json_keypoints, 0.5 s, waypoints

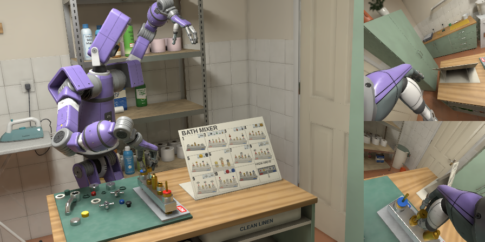R 475 -240 142, 0 0 -100, 30 96 0, 20, tips 15 29 124, 24 65 125, 6 64 125, -10 43 56. L 348 279 616, 0 0 -100, -100 0 0, 96, tips 15 12 123, 21 -106 124, 4 -106 125, -13 -107 122. Base. Camera 1443 -1408 704, -54 80 -24, 84 54 -7
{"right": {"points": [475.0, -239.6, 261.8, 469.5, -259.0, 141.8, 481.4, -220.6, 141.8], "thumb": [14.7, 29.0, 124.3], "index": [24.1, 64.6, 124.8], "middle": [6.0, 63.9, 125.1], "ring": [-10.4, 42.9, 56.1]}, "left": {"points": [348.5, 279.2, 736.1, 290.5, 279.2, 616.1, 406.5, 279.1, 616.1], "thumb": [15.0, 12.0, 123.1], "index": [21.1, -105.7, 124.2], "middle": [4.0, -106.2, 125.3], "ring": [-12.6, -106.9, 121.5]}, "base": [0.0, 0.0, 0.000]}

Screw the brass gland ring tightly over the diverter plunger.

{"right": {"points": [475.1, -239.3, 253.0, 471.7, -251.6, 133.0, 479.4, -227.1, 133.0], "thumb": [16.7, 39.1, 121.3], "index": [23.4, 60.9, 123.8], "middle": [6.0, 58.4, 122.4], "ring": [-10.4, 42.1, 56.7]}, "base": [-0.1, 0.1, 0.000]}
